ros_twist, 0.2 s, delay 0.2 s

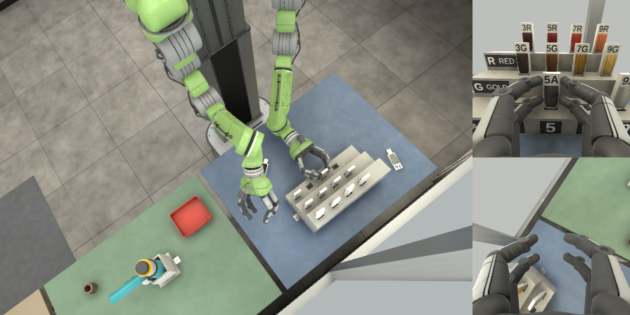R 551 -290 207, 58 -36 -73, -76 -56 -33, 40, tips 19 -28 146, 18 28 146, -18 28 146, -18 -28 146. L 541 -7 77, 100 1 0, 1 -100 -1, 26, tips 19 21 146, 18 -21 146, -18 -21 146, -18 21 146. Base. Camera 743 -358 1257, -35 11 -93, 59 80 -13

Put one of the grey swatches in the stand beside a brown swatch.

right_twist: {linear: {x: -0.143, y: 0.108, z: -0.109}, angular: {x: 0.26, y: 0.56, z: 0.08}}
right_gripper: {position: 0.040}
right_thumb: {thumb_x: 0.000, thumb_y: 0.000, thumb_z: 0.000}
right_index: {index_x: 0.000, index_y: 0.000, index_z: 0.000}
right_middle: {middle_x: 0.000, middle_y: 0.000, middle_z: 0.000}
right_ring: {ring_x: 0.000, ring_y: 0.000, ring_z: 0.000}
left_twist: {linear: {x: -0.016, y: -0.001, z: 0.011}, angular: {x: 0.00, y: 0.00, z: 0.00}}
left_gripper: {position: 0.039}
left_thumb: {thumb_x: 0.000, thumb_y: 0.021, thumb_z: 0.000}
left_index: {index_x: 0.000, index_y: -0.022, index_z: 0.000}
left_middle: {middle_x: 0.000, middle_y: -0.022, middle_z: 0.000}
left_ring: {ring_x: 0.000, ring_y: 0.021, ring_z: 0.000}
cmd_vel: {linear: {x: 0.000, y: 0.000}, angular: {z: 0.00}}
